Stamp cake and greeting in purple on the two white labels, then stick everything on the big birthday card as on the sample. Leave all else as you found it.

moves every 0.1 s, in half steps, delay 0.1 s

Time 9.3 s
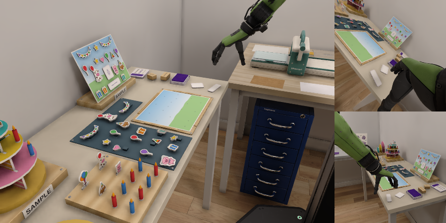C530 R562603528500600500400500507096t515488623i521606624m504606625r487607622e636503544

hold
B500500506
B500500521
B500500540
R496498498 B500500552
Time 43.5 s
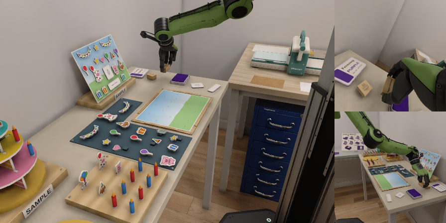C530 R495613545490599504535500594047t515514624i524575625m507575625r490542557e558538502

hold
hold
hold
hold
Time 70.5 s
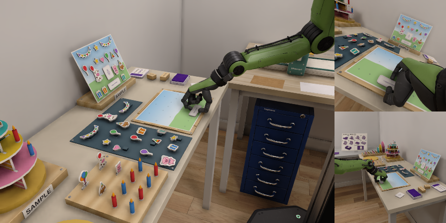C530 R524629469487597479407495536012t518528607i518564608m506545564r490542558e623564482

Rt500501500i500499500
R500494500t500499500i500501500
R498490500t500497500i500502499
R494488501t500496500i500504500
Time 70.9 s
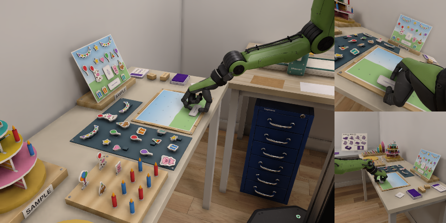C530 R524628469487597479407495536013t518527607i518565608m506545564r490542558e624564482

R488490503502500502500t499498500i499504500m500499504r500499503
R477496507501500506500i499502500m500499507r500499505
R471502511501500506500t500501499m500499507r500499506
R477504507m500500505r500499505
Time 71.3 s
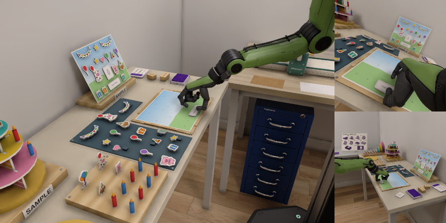C530 R520627471484597480407492536017t517525607i517568608m506544570r490541562e622564483

R490504503500500502500m500500503
R500504500m500500502
Rr500500501
R502502500
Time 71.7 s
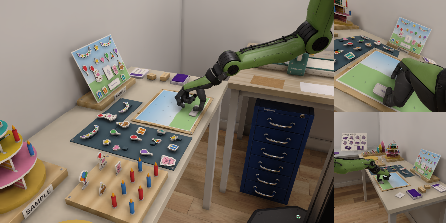C530 R518628471483596480407491536016t517525606i517568608m506543574r490540565e620564482

R500504500
hold
R500504500
hold
Rt500500501
hold
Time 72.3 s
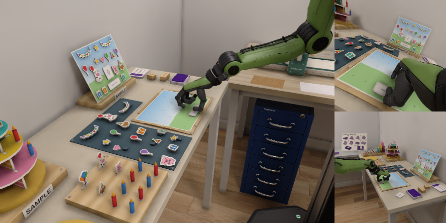C530 R518628471483596480407491536015t517526606i517568608m506543574r490540566e620564482

R498504502t499499502
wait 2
R500494500
R500482500
R500470504502498502500
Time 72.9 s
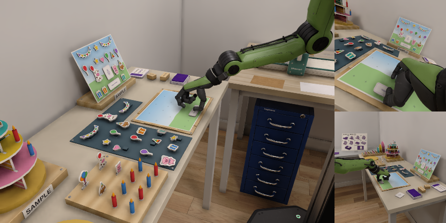C530 R518627471483597480407491536016t517525607i517568608m506543574r490540566e620564482

R503462508504496504500t500500499
R516460522509488511500
R526458537514480518500
R533458546518474522500
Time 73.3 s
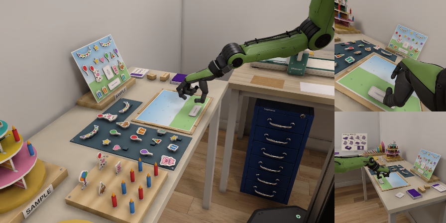C530 R520620474479596484406484530016t517525606i517568608m506543574r490540566e623562487

R531458546518472522500
R529460546518470520500
R525458545516468518500
R521460545514466516500
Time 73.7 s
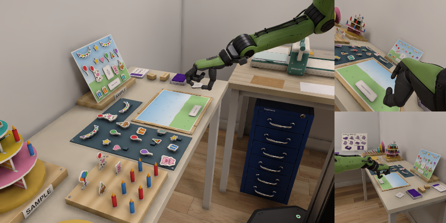C530 R526611484467594491406468507016t517525606i517568608m506543574r490540566e632553503

R519462544513466511500
R515464544513464510500
R511464542513464508500
R508468539511462505500
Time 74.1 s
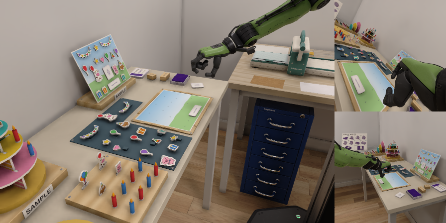C530 R530602494462592490411460479016t517525606i517568608m506543574r490540566e632536522

R506468535512462503500
R504470535512462501500
R502470532512464501500
R500470532512462499500
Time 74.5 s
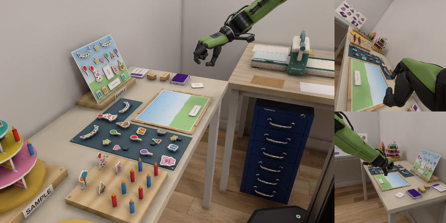C530 R531596501463592488421462452016t517525606i517568608m506543574r490540566e624519535

R499470530510462499500
R497470530510462499500
R497470530512462499500
R497468530512462497500
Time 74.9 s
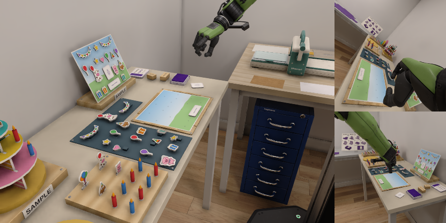C530 R531589508467593485438467429016t517525606i517568608m506543574r490540566e612504542

R499466530512464497500
R497466528510464497500
R497468528510462497500
R497470530513462495500
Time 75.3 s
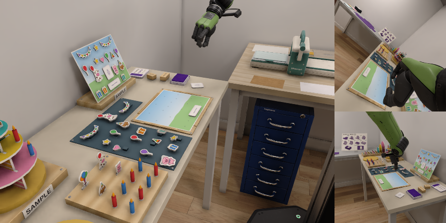C530 R530582514472595485459474412016t517525606i517568608m506543574r490540566e600490543

R494470532513462495500
R495470530513462495500
R495470530511462495500
R493470527511464495500
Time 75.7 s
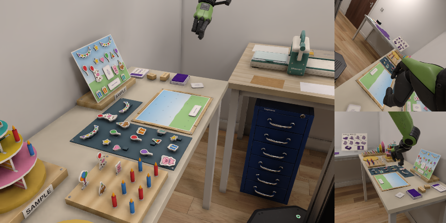C530 R530576521479597487485483403016t517525606i517568608m506543574r490540566e587480540

R493472525511466495500
R494476519506470497500
R495482511504478496500
R495490506502488498500
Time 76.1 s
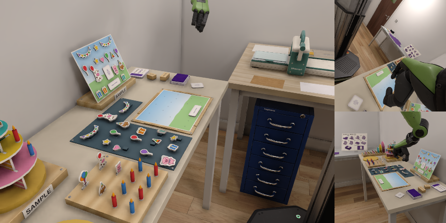C530 R529571526485598488508489401016t517525606i517568608m506543574r490540566e576475536

hold
hold
hold
R500502500
R500510500e500510500
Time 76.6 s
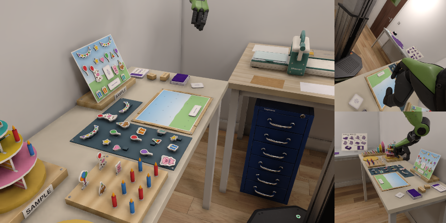C530 R528570526486598488511490401016t517525606i517568608m506543574r490540566e574474534

R500522500500500500500e500522500
R500532500e500532500
R498540500e500538500
R498550500e500544500
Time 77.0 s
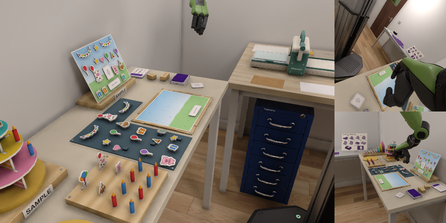C530 R529575526486598489511490401016t517525606i517568608m506543574r490540566e574478534

R498556500e500548500
R500554500e500546500
R498552500e500546500
R498548500e500546500
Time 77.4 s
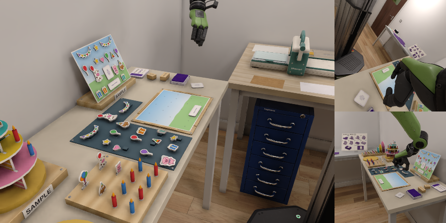C530 R529586526485598489511491401016t517525606i517568608m506543574r490540566e574488534

R498546500e500544500
R498548502e500546500
R498548502e500546500
R498548500e500544500
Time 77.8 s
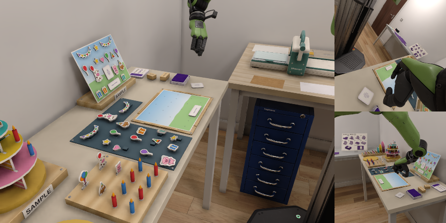C530 R529596526485598490511491401016t517525606i517568608m506543574r490540566e574498534

R496546500e500544500
R496548500e500544500
R498550500e500546500
R498550500e500546500
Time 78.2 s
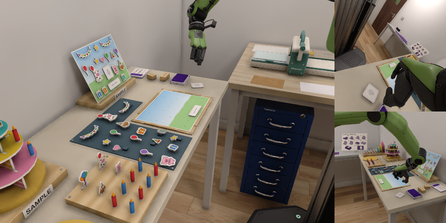C530 R529606526485598490511491401016t517525606i517568608m506543574r490540566e574508534

R498546502e500546500
R498548502e500546500
R498548500e500546500
R498546500e500544500
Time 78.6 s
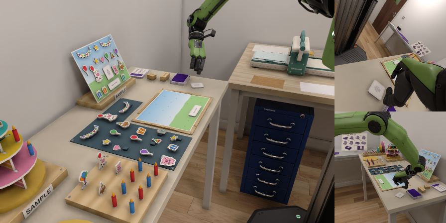C530 R529616526485598490511491401016t517525606i517568608m506543574r490540566e574518534

R498536500e500544500
R498526500e500534500
R500516500e500518500
hold
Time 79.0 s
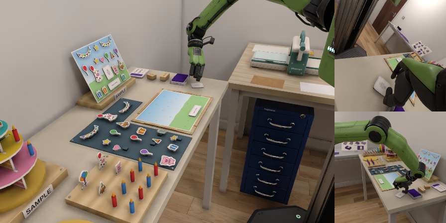C530 R528623526486598488511490401016t517525606i517568608m506543574r490540566e574527534

hold
hold
hold
R504504500t500498500i500502499
R508508501t499491502i499511501
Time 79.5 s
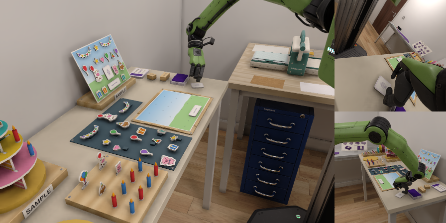C530 R528624526486598489511490401016t517525606i517568608m506543574r490540566e574528534

R508512501502500500500t499491502
R504512498504500500500t499492501i499507501
R500512498504500502500
R500514500506502503500
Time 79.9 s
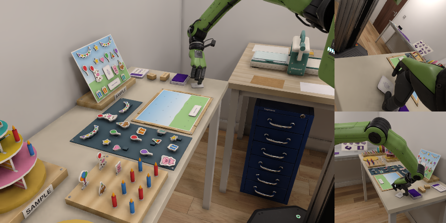C530 R530626526485598490511492401031t516515608i516579609m506543574r490540566e574528535

R500516500506502503500
R500514500506502503500
R500512498
R500510498504500500500
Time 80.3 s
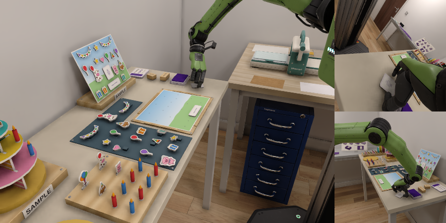C530 R529629527483598494510495401032t516514608i516579609m506543574r490540566e574529535

R500506500
hold
R500500500
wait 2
Rt501505499i501495499
hold
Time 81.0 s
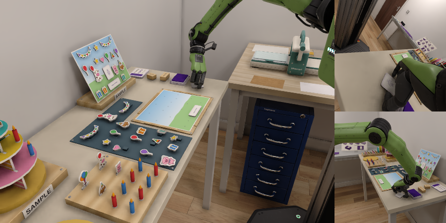C530 R530630527483598495510497401032t516514608i516579609m506543574r490540566e574529534

hold
Rt500504499i500495499
Rt500504500i500495500
Rt500501500i500499500
Rt500501499i500497499r500500499
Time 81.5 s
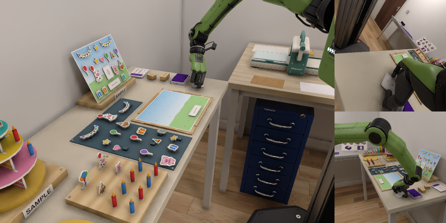C530 R530630527483598495510497401024t516519607i516573608m506543574r490540566e574529534

Rt500503499i501496498m500500497r500500497
Rt500503499
Rt500504499i501495499m500500497r500500497
Rm500500497r500500497
Rm500500497
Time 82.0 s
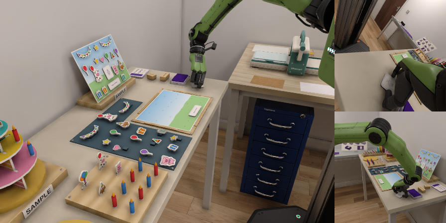C530 R529630527483598495510497401024t516519607i517573608m506543571r490540563e574529534

Rm500500497r500500497
R500496500498500500500
R500488500496498498500m500500497r500501498
R498478498492498497500
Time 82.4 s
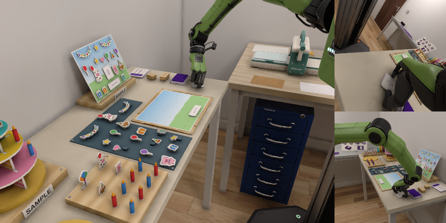C530 R530630526483598495510496401024t516519607i517573608m506543567r490540559e574529534

R498470496491498495500
R488466479491502495500i500495498m500501499r500501499
R471464451492508495500
R460462425494514495500
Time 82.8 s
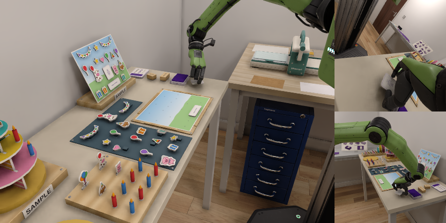C530 R529624525487598489510490401024t516519607i517573608m506544565r490542558e574527534

R456460411497518494500
R458456407498520496500
R460452405498522496500
R466450406500522498500
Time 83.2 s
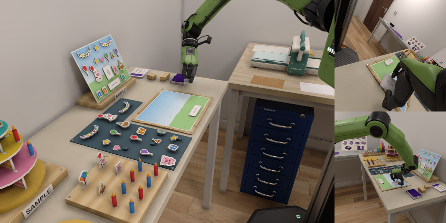C530 R520616507489599488498488401025t517519607i516573608m506544564r490542558e572520532

R470446406500522498500
R476442407502524498500
R482440409502524500500
R489444420502522500500
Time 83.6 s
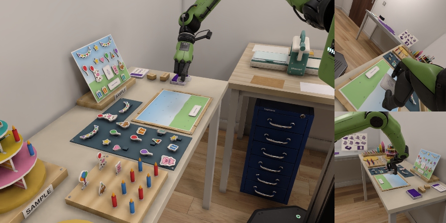C530 R513605488490599491481489402025t517519607i516573608m506544564r490542558e570510528

R495452439502518502500
R498468462502512502500
R500486484
hold
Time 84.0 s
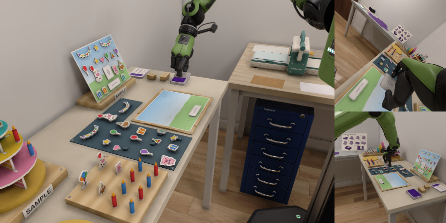C530 R511595475488599495469491405025t517519607i516573608m506544564r490542558e570501524

hold
R500500500
R500504498e502508500
R500514498e502518500
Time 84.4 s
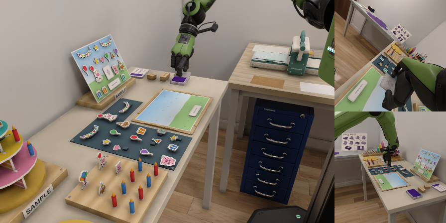C530 R511595474488599495468491406025t517519607i516573608m506544564r490542558e570500524

R500528500e500532500
R500542500e500540500
R500554500e498548502
R498552500e500550502
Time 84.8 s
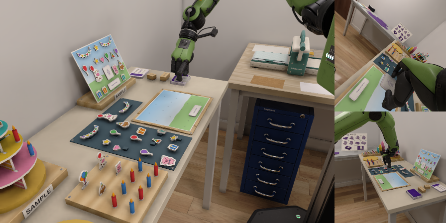C530 R511600474488599495469491406025t517519607i516573608m506544564r490542558e570506524

R498548498e500546500
R498548498e500546500
R498548498e500546500
R498546500e500546500
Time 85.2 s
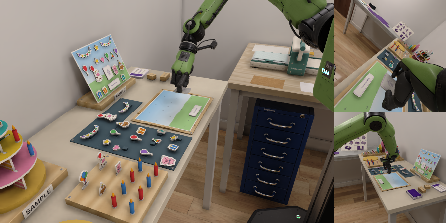C530 R512611474488599495468491406025t517519607i516573608m506544564r490542558e570516524

R498546500e500546500
R498542498e500544500
R498530498e502536498
hold
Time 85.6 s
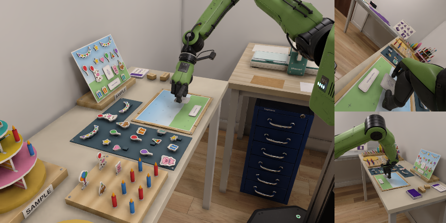C530 R511621474488599495468491406025t517519607i516573608m506544564r490542558e570526524

hold
hold
hold
hold
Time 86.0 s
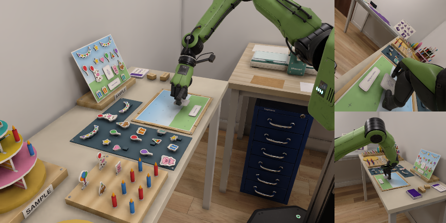C530 R511622474488599495469491405025t517519607i516573608m506544564r490542558e570528524

R500512500502502502500
R500522500506504505500
R500524500508506505500
R500520498508506505500
